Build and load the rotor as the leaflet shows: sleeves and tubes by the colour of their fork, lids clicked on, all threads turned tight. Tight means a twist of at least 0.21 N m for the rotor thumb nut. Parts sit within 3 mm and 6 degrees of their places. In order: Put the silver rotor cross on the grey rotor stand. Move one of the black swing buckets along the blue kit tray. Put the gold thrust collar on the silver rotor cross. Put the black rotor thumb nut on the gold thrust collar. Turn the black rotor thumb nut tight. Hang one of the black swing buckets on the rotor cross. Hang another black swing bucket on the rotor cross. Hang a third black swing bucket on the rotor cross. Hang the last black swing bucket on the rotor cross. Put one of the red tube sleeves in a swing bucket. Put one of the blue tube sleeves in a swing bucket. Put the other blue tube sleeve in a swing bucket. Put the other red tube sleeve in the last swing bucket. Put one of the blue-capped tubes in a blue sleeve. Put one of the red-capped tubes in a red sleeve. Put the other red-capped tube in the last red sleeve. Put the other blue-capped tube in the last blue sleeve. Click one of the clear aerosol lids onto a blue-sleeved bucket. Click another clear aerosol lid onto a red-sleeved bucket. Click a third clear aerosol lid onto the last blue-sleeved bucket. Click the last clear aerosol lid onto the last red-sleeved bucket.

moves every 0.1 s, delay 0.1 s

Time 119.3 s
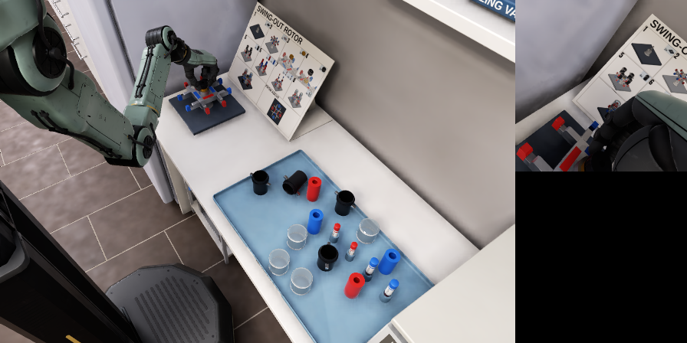C552 R451708510500600501581500559021t514537648i532576649m508578650r487552567e420667404

R502500501499537500500t513530489
R502500500499531499500t515530489i497488496
R502499500499517499500t518530489
hold
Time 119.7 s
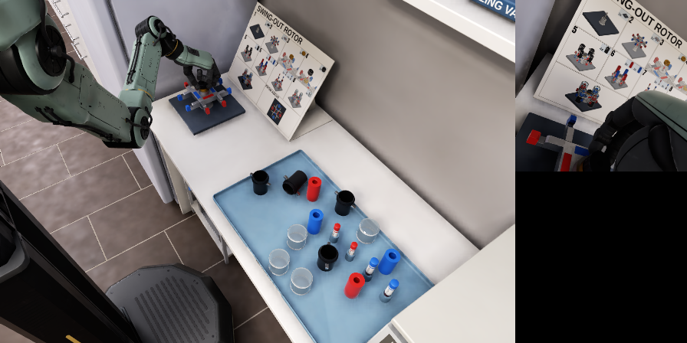C552 R451708510500600501598499522019t512538648i532576649m508575649r487552567e418662413

Rt519530489i496486496
hold
R500500500500500500500t521531489
hold
hold
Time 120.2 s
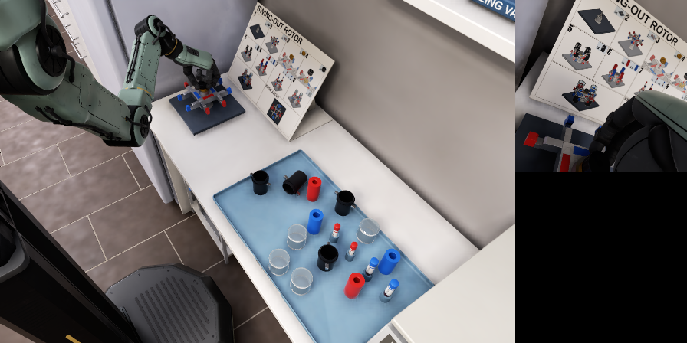C552 R451708510501600501598499522019t513538648i531577650m508575649r487552567e418663413

Rt521531488i497484495m499490496
Rt517530489m500491496
Rt510514496i498492498m500496498
Rt499500500i499500500m501500500
Rt500499500i500501500m500501500
Rm500501500
